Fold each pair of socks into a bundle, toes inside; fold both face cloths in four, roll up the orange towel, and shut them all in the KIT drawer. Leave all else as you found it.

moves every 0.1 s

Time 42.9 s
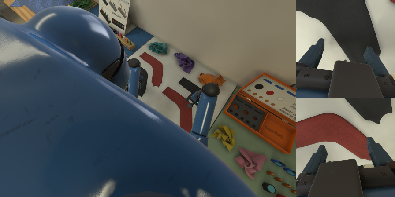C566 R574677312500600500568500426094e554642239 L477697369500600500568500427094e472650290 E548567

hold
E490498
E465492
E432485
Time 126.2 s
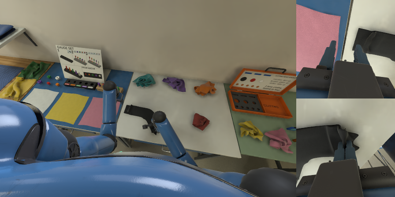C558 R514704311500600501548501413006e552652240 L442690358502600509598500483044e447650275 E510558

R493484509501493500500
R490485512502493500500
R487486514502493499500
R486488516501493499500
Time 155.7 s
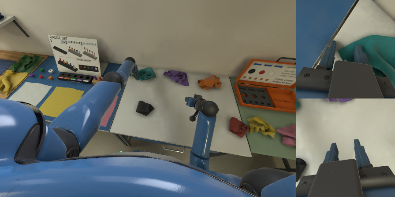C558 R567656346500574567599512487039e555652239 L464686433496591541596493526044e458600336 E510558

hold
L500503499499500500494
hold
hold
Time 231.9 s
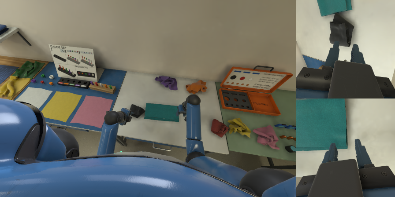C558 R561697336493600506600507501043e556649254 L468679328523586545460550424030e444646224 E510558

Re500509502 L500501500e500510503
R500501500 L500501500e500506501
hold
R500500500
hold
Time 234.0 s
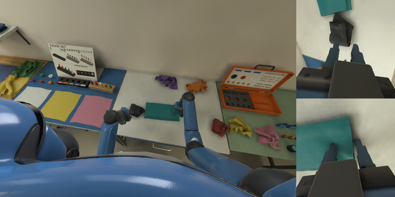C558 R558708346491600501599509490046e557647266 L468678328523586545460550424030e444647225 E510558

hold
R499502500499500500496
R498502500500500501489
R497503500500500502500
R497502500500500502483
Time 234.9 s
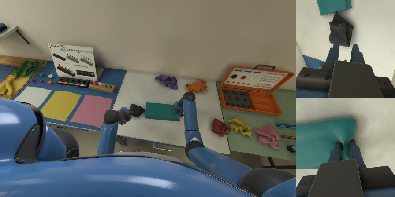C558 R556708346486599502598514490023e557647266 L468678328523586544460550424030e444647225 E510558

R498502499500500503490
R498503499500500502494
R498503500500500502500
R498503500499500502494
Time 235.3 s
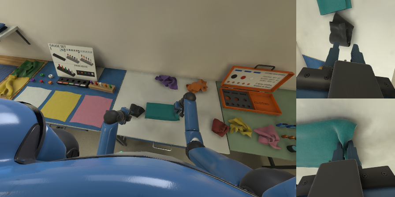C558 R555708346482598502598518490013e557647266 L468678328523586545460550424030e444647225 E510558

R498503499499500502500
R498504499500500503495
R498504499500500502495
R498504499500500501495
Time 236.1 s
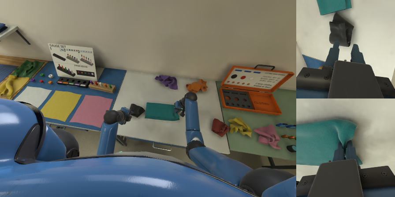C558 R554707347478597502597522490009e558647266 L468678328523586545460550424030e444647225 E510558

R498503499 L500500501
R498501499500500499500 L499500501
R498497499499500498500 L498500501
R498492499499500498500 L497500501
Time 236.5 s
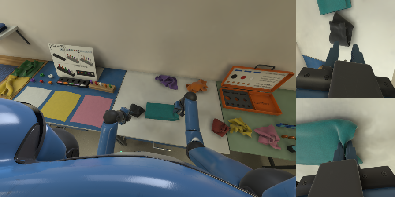C558 R553706347479598502597521490008e557647266 L468678328523586544460550424030e444647225 E510558

R497487500499500497500 L495500501
R495483500499500496500 L494499501
R493480501500500495500 L494499501
R491480501500500494500 L493500501
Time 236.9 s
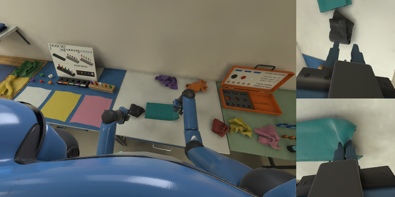C558 R551699347485599502598515490008e556647266 L465678328523586544460550424030e446648225 E510558

R487481502499500494500 L492500501
R484482502499500494500 L493500501
R482484502499500494500 L493500501
R480485502499500495500 L493500501
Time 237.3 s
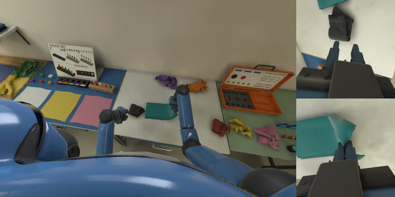C558 R545691347494600501599506490008e552646268 L462678329523586544460550424030e448648225 E510558

R478487502499500495500 L493500501
R478490502500500494500 L493500501
R477492503500500495500 L494500501
R476493503499500495500 L494500501
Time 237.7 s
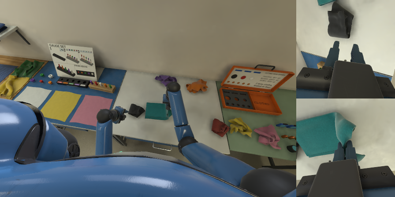C558 R535686349502600500599498490008e548644272 L459678329523586544460550424030e450648226 E510558

R476495502499500494500 L493500501
R476497502499500495500 L493500501
R476499502499500495500 L492500501
R476500503500500494500 L492500501
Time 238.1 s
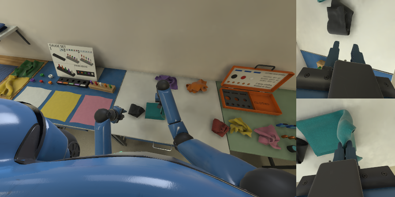C558 R524685349510599498599490490008e542642276 L456678330523587544460550424030e451648227 E510558

R476502503500500495500 L493500501
R476504503500500495500 L494500501
R477506502499499494500
R478507502499499494500 L499500500
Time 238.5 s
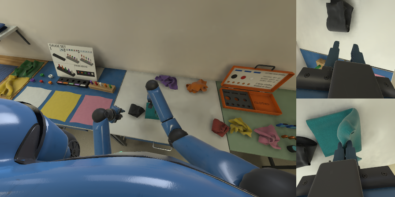C558 R513687351519598498598481490008e535638279 L454678330523586544460550424030e452648228 E510558

R479510502500500494500
R480513502500500494500
R483515502500500494500 L500499500
R486517502499500494500
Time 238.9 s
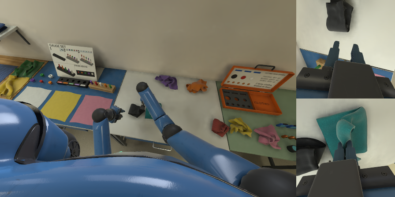C558 R505692352528596497596472490008e527634284 L453678330523587544460550424030e452648228 E510558

R490517501499500494500
R493516500500500495500
R496514500500500496500 L500500500
R497511500500500497500
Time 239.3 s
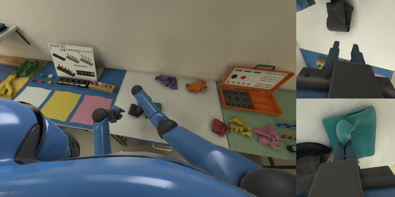C558 R501700352535594496593465491008e522628288 L453678330523587544460550424030e452648228 E510558

R498508500500500498500
R499504500
R500502500500500499500
hold
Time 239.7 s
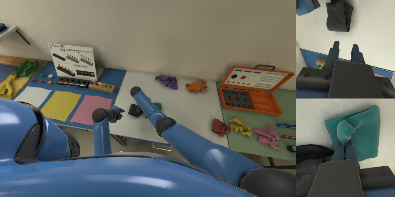C558 R501702352537593496592463491008e520626289 L453678330523587544460550424030e452648228 E510558

hold
hold
hold
R500498500500500500510
R498496500500500500520
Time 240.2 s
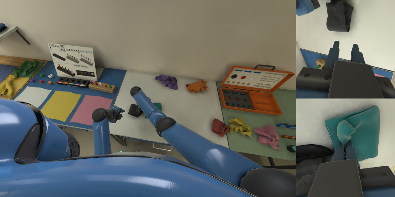C558 R500702352537593496592463491008e520626289 L453678330523587544460550424030e452648228 E510558

R494493500
R490491501500500499524
R486491502
R484490501500500500506
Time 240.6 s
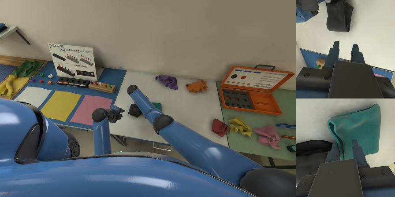C558 R495698353537593496592462491035e517623291 L453678330523587544460550424030e452648228 E510558

R489486501500500504500
R495484501501500508504
R499483500501500510500
R501483499501500510500
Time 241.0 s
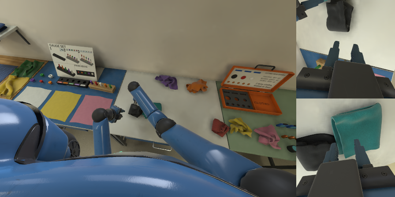C558 R493691353526597497596474490039e520627288 L453678330523587544460550424030e452648228 E510558

R502488500502500509500
R503493500503501507505
R507495500504501506500
R510496499504501505500
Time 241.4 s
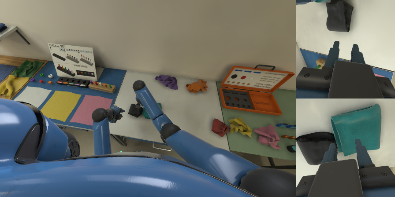C558 R496688353515599502598485488044e526633283 L454678330523587544460550424030e453648228 E510558

R514497498504502505500
R518497498505502505504
R521498497505502505500
R522498497504501505500
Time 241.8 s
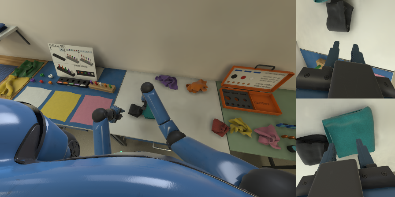C558 R503686352507599509599494485048e533640277 L453678330523587544460550424030e452648228 E510558

R521499498504501504500
R519500498503501503500
R514500498502501502500
R508499499501501502503
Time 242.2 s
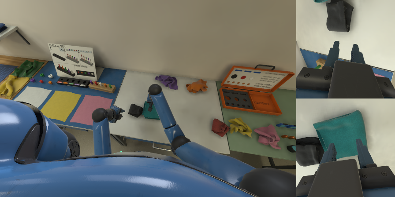C558 R511686351503599513599500483048e539643271 L453678330523586544460550424030e452648228 E510558

R504500500
R501500500
hold
R500500500501500500503
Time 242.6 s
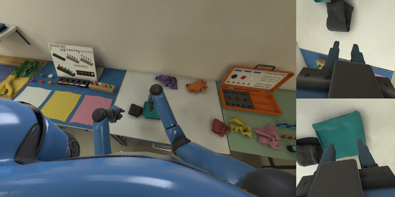C558 R511686351502599513599500483051e540644271 L453678330523587544460550424030e452648228 E510558

hold
hold
hold
R500500504
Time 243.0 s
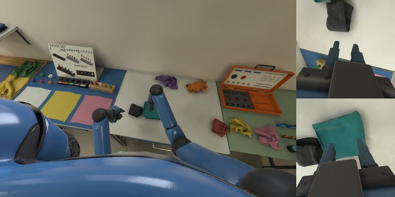C558 R511686351502599514599500483051e540644270 L453678330523587544460550424030e452648228 E510558

R501500508500499499507
R503502515
R504504521500499500513
R504506523501499500500
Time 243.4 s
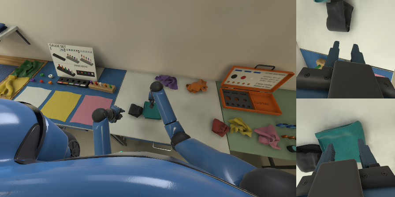C558 R513688359502599514599500484062e539641276 L453678330523586544460550424030e452648228 E510558

R504508523501498500515
R504509522
R504510522501499500503
R503513521
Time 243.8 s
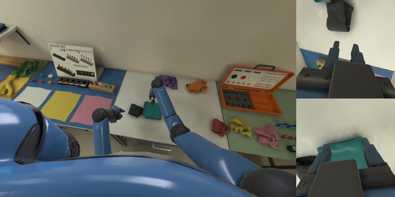C558 R514693369502599515599500486073e538637283 L453678330523587544460550424030e452648228 E510558

R502515521
R501518517
R501520511
R500521504
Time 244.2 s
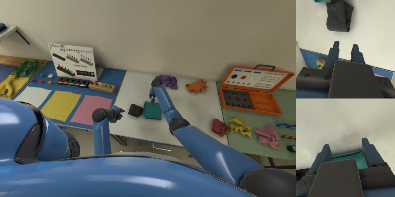C558 R515701375502599515599500486073e537632290 L453678330523587544460550424030e452648228 E510558

R500520500
R500516498
R500510498
R499505498
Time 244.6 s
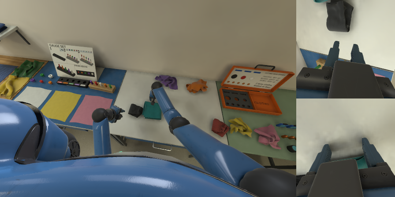C558 R515707375502599515599500486073e537631292 L453678330523587544460550424030e452648228 E510558

hold
hold
hold
R500499498
R500499496
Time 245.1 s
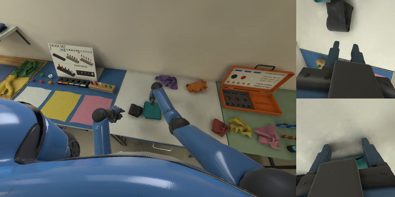C558 R515707374502599515599500486073e537631291 L453678330523587544460550424030e452648228 E510558

R500500493
R499500490
R498500486
R498500483
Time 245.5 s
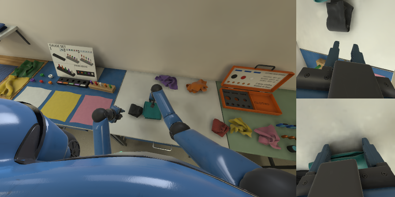C558 R514707370502599515599500486073e538635286 L453678330523587544460550424030e452648228 E510558

R498500481
R498500481
R498500481
R498500482
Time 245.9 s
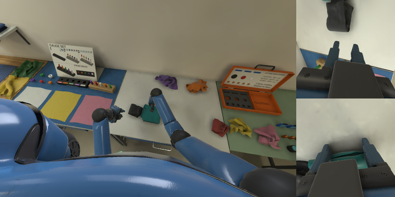C558 R513707360502599515599500487073e539640278 L453678330523587544460550424030e452648228 E510558

R498500482
R497500482
R497501481
R498500481
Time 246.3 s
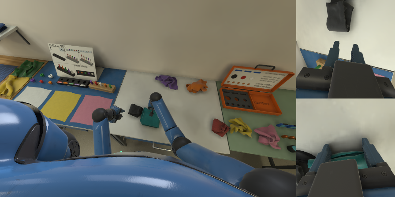C558 R512708352502599515599500486073e540644270 L453678330523587544460550424030e452648228 E510558

R498500482
R497500481
R497500481
R498500482
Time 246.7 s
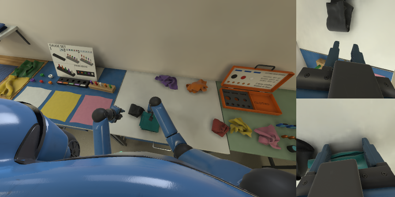C558 R511707344502599515599500486073e542647263 L453678330523587544460550424030e452648228 E510558

R498500482
R497500482
R497500485
R498500488
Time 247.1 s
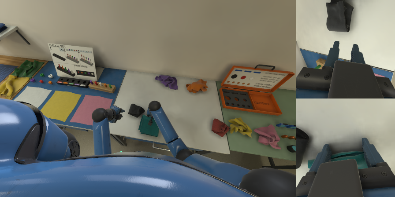C558 R510707337502599516599500486073e544649257 L453678330523587544460550424030e452648228 E510558

R499500492
R500501495
hold
hold
hold
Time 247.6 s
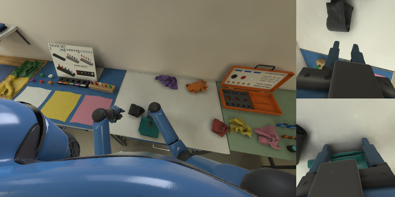C558 R510708335502599515599500486073e545650255 L453678330523587544460550424030e452648228 E510558

R500497502
R500494504
R501489508501500500500
R503483511502500500496
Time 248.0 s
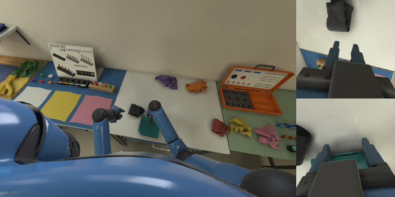C558 R510704338502599516599500487073e544649256 L453678330523587544460550424030e452648228 E510558

R507476511503501500500
R512471511505501499491
R517469510506501499500
R521469508506502499487
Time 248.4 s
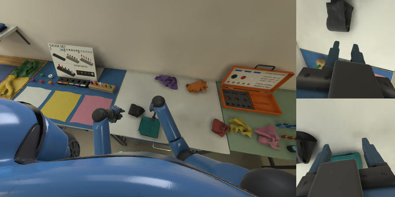C558 R516691342503597524599500485066e545649256 L453678330523586544460550424030e452648228 E510558

R522473508506502498500
R522479511506501498497
R522485513504501499500
R522489515503501500500
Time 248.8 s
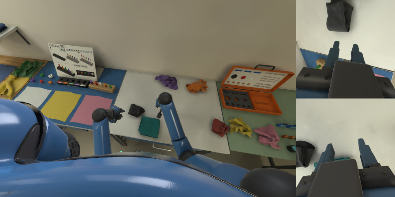C558 R525683346505595530599500483057e547649256 L453678330523586544460550424030e452648228 E510558

R523490517
R523491518501500499495
R524493519502500499500
R524493521502500500497
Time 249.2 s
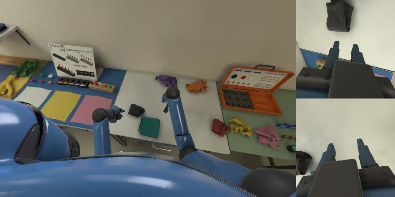C558 R535679355506594533599500483052e549648261 L453678330523586544460550424030e452648228 E510558

R525494523501500500500
R526494525502500499500
R527496526502500499500
R527497526502500500496
